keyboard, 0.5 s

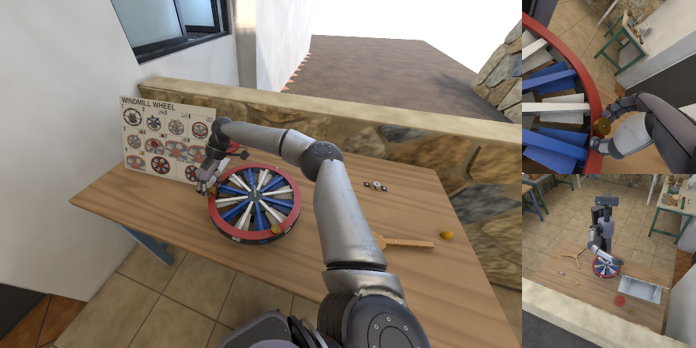R -161 451 369, 1 100 1, -64 1 -77, 31, tips 12 17 104, 20 61 105, 6 61 105, -8 34 55. Base. Head -26 46. Camera 540, 0 72 70, 100 0 0

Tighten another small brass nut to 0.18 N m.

> a1 r1 s1 q23
